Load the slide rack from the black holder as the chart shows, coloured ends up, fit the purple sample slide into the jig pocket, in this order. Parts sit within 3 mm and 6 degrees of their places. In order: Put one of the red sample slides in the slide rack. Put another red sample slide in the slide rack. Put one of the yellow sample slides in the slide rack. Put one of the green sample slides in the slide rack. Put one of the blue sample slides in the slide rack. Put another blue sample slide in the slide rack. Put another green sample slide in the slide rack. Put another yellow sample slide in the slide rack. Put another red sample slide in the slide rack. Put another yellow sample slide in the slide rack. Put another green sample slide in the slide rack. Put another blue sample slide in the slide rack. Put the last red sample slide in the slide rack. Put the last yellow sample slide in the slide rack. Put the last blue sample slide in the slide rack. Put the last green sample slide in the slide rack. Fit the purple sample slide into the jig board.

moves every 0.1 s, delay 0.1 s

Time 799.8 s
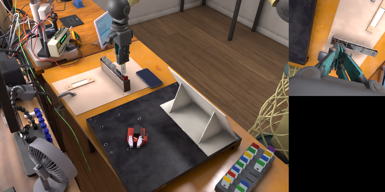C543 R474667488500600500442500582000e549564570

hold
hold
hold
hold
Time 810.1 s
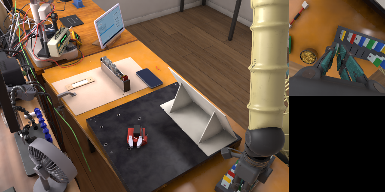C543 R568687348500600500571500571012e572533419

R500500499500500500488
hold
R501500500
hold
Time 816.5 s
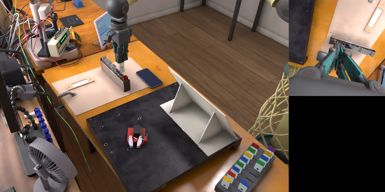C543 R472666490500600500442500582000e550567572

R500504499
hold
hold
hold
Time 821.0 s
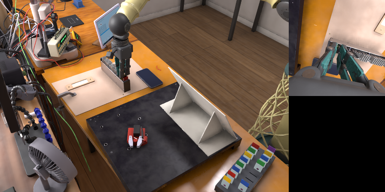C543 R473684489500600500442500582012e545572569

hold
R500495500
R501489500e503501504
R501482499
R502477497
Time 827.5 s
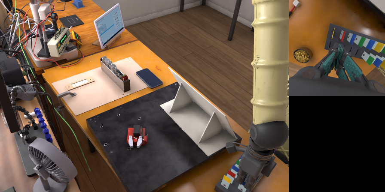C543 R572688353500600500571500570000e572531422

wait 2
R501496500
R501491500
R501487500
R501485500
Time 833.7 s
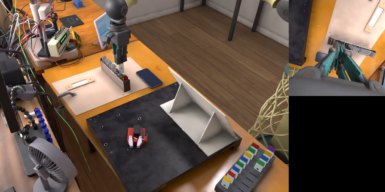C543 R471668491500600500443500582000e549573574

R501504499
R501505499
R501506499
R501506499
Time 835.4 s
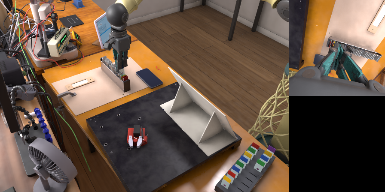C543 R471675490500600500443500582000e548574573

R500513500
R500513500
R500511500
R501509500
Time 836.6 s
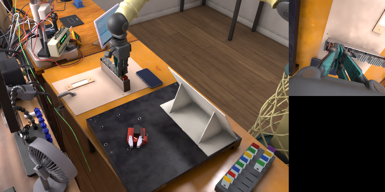C543 R471685491500600500443500582002e545576571

hold
hold
R500499499
R500499499
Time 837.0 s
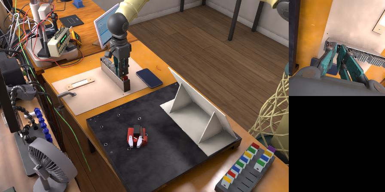C543 R471685491500600500443500582012e545576571

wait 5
R501499499
hold
hold
hold
R501494499
R501489499e503501504
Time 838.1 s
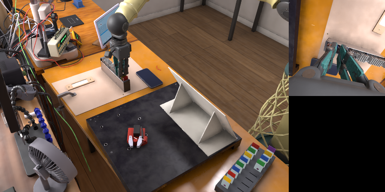C543 R471685491500600500443500582012e545576570

R501482499
R501477498
R503472494500501500500
R506473487500502500500e502490499
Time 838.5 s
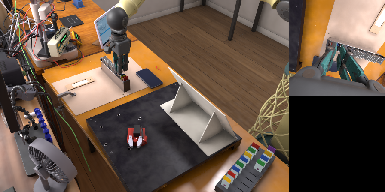C543 R471678490500600500443500582012e547575572

R510476477501504500500
R514480467501505500500
R516484459500506500500e492478476
R518486454500508500500
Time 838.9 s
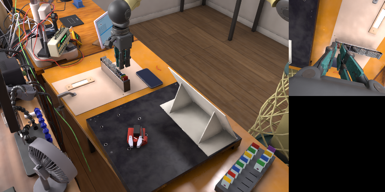C543 R475668481500600500447500585012e546567568

R520489452500509500500e490479469
R520490452499510500500
R520492453499511500500e491481467
R520493454499512500500
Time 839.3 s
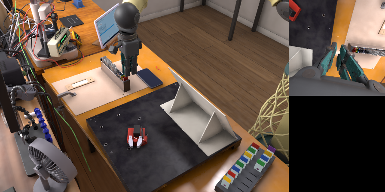C543 R483662461499600501459499591012e542557554

R520495454499512499500e493481462
R521495452499512499500e493483460
R522494451500513500500e494483459
R523495453499514500500
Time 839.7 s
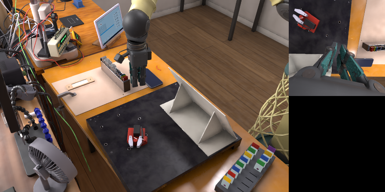C543 R491660440500600500476500597012e539548537

R524497453499514500500e498484458
R524497452499514500500
R524499452499514500500e500487454
R524500452499515500500
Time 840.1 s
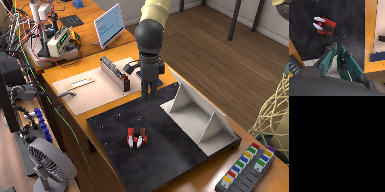C543 R502659420500600500497500600012e538540517

R523500454499515500500e502490454
R524501454500514500500
R525502455500514500500e506493454
R524502455499514500500
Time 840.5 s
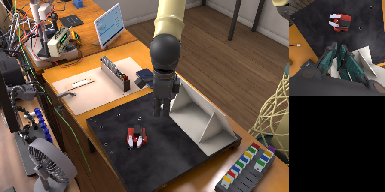C543 R512659399500600501519499598012e539534495

R523502455499514500500
R524501455499513500500e510495455
R526502455499513500500
R527502457499513500500e513497458
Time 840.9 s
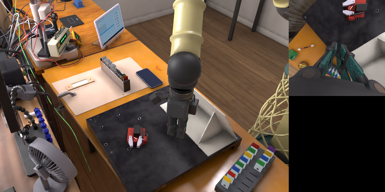C543 R522660379500600500539500592012e543532474

R531502460499512500500
R535503464500511500500e517496462
R539505472500510500500
R541506481499509500500
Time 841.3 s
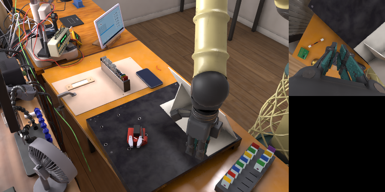C543 R536661362500600500555500583012e550530456

R542505495499508500500e519487484
R541504507499507500500
R540507516500506499500
R540511520500506499500e519485494
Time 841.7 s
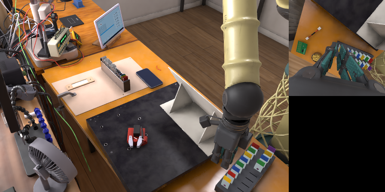C543 R554664358499600500565501576012e559525447

R534517517500505500500
R525523513500503500500e510499486
R514527508
R506529505
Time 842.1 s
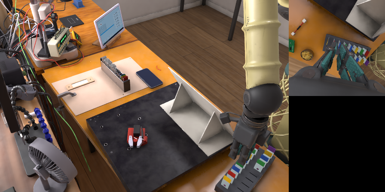C543 R568671365499600500571501571012e567521442

R501526502
R501521500
R500515500
R500512500e496508493
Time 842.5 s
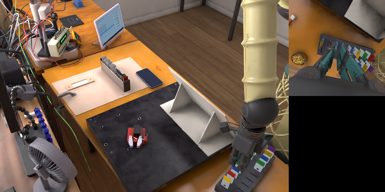C543 R570682366500600500571500571012e567525434

R500510499
R499508498
R500505499
hold
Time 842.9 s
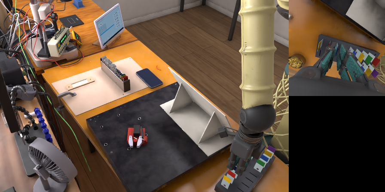C543 R569687366500600500571500571012e566528431

hold
hold
R499500499
hold
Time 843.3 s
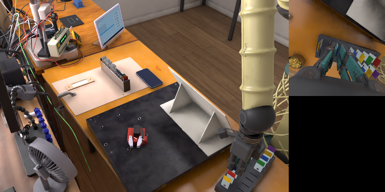C543 R569687366500600500571500571012e566528431

hold
hold
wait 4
R500500500500500500488
hold
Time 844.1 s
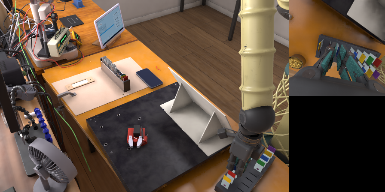C543 R569688366500600500571500571012e566529431

hold
hold
hold
hold
hold
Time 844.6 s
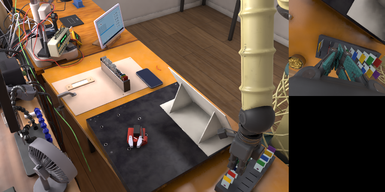C543 R569688366500600500571500571000e566529431

hold
R500495500
R500491500
R500487500
R500486499
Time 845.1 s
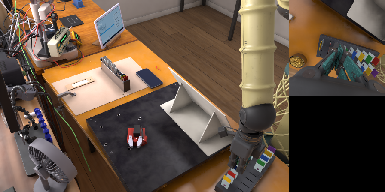C543 R569685366500600500571500571000e566527432

R500484499
R500482500e499492514
R500477501
R500471500
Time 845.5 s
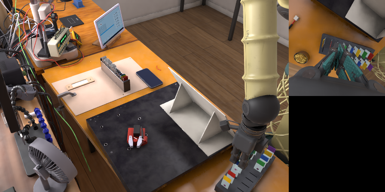C543 R569678366500600500571500571000e566524437

R500464500e501484524
R499460499
R493464497500499500500
R486472493501498500500e493497519
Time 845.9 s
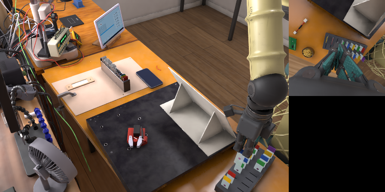C543 R568662366499600499571501571000e568517446

R477481487501496499500
R468488483500494499500
R462494483500493500500e480517502
R459498486500493501500
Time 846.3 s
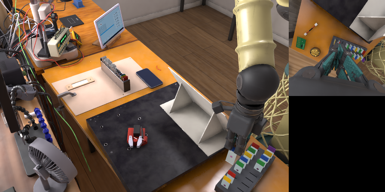C543 R557654360501600500565500576000e563519452

R459501496500492501500
R459501507499491500500e478515517
R460499520499490500500e477513529
R460498531500489501500
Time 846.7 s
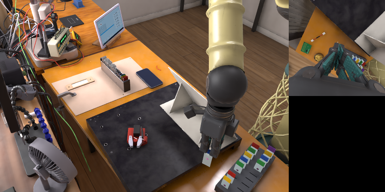C543 R539654360501600500555500583000e553526456

R466498538500488501500e482506540
R471497541500487501500
R474498544501487500500e486505545
R476499545501487500500
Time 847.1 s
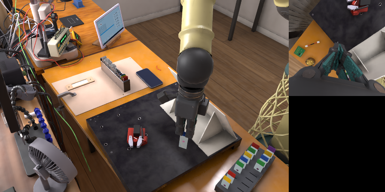C543 R524653377500600499538501592000e545529473

R476499544501486500500e490508546
R475499543500485500500
R475500543501485500500e491511545
R475501544501486500500
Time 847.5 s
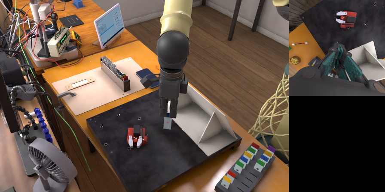C543 R514653396500600499518501598000e540533494

R476501543501486500500e495513544
R476499543500485501500
R477499545500485501500e499514545
R478499546501486500500
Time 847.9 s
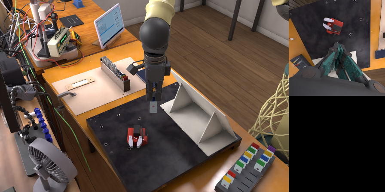C543 R503653416500600499495501600000e538538514

R478499547501486500500e502516544
R478498547501486500500
R478499547501487500500e505518543
R478501546501488500500
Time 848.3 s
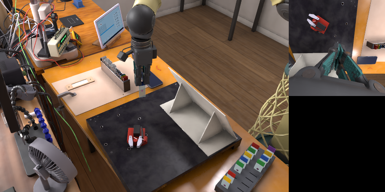C543 R493653437500600499474501597000e539545534

R479501546501488501500e507520539
R479500546501488501500
R480499547500489500500
R480499547501491500500e510522536
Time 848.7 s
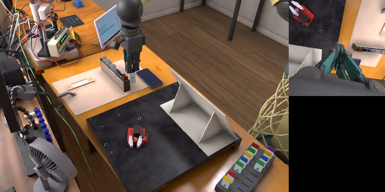C543 R484653457500600499457501590000e543554552

R482499547501492500500
R482500547501492500500
R484502544501493501500e511523529
R485506540501495501500
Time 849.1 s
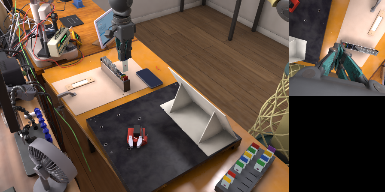C543 R476654478500600499446501584000e548565568

R487513533
R490518525501499500500
R494520514e500513505
R497518505
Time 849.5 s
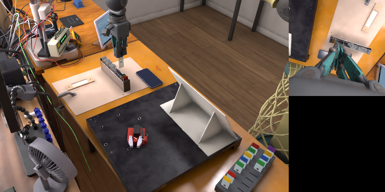C543 R471660491500600500442501582000e551574576

R500514500
R501509499
R502506498
R502505498
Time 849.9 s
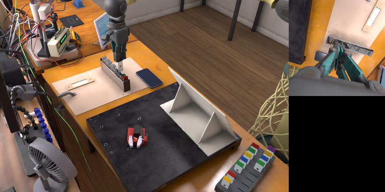C543 R470666492500600500442500582000e550576576

R502503499
R501501499
hold
hold
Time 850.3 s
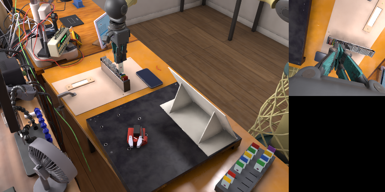C543 R471667492500600500442500582000e550576576

R500501501
hold
R500504502
R500506501
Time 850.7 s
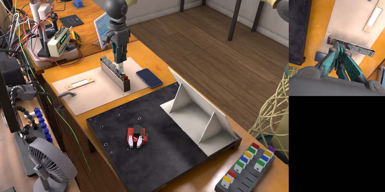C543 R471668492500600500442500582000e550576576

R501506500
R501504499
R502504499
R502505499
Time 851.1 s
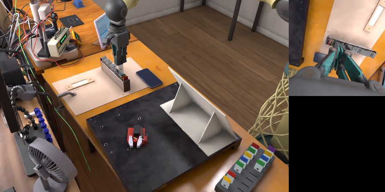C543 R470671492500600500442500582000e549577576

R501506499
R501505499
R501504499
R501503499e499505501
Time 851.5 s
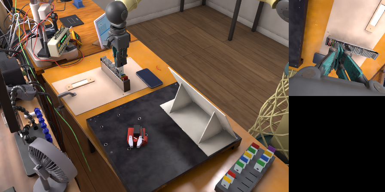C543 R471673492500600500442500582000e549577575

hold
hold
R500500500
hold
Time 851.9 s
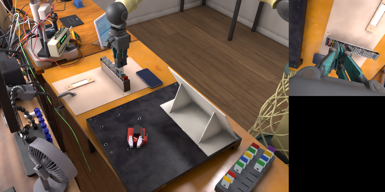C543 R471674492500600500442500582000e548578576

hold
hold
R501498499
R501498498
hold
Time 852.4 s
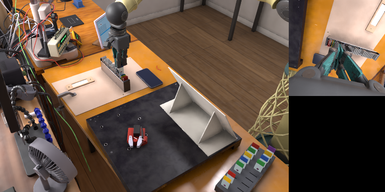C543 R471674492500600500442500582000e549578576

hold
hold
R501502500
R500505500
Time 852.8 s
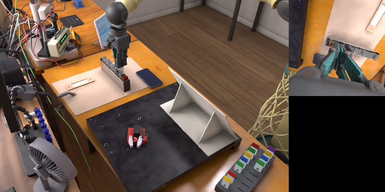C543 R471674492500600500442500582000e548578575

R500509500
R501511500
R501512500
R500512499
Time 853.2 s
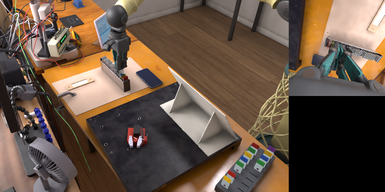C543 R471678492500600500442500582000e548578574

R500511499
R500509500
R501506500
R501504500
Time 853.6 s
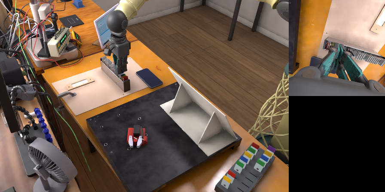C543 R470683492500600500442500582000e546578573

R501502499
hold
hold
hold
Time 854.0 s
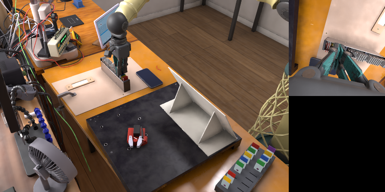C543 R471684492500600500442500582000e546579573

hold
hold
R500499500
hold
R500500500
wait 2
R501499499500500500514
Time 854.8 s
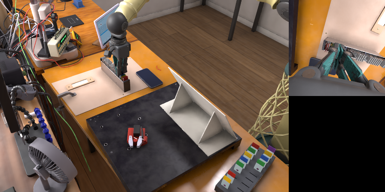C543 R470684492500600500442500582000e546579572

R501499499500500500506
hold
R500499500
Re501504503
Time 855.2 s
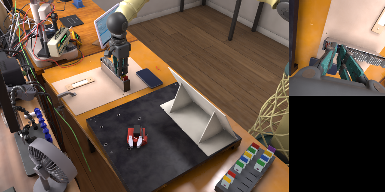C543 R470684492500600500442500582012e546578572

hold
hold
R501495500
R500489500
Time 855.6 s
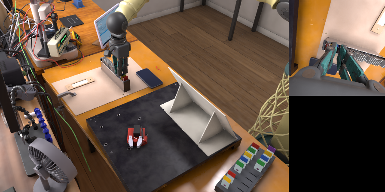C543 R470684492500600500442500582012e546580573

R501482499
R502477498
R503474494500501500500
R505473488500502500500e502492499
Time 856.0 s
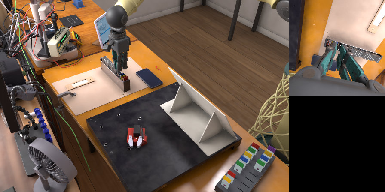C543 R470676492500600500443500582012e548578575

R509476478500503500500
R512479469500505500500
R516482461501506500500e492476478
R520485456500507500500
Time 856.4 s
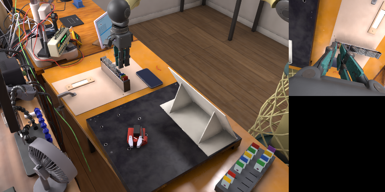C543 R474666481500600500448500585012e547572571

R521488453500508500500
R521491451500509500500e489478467
R519493452500510500500
R518495453499511499500
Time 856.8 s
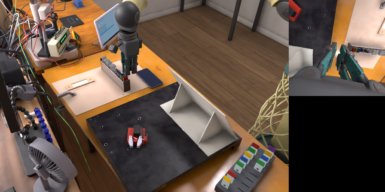C543 R483662461499600501459499591012e543560557

R517494455499511499500e491482464
R519495455499512500500
R522495455499512500500e494483464
R523495455499512500500
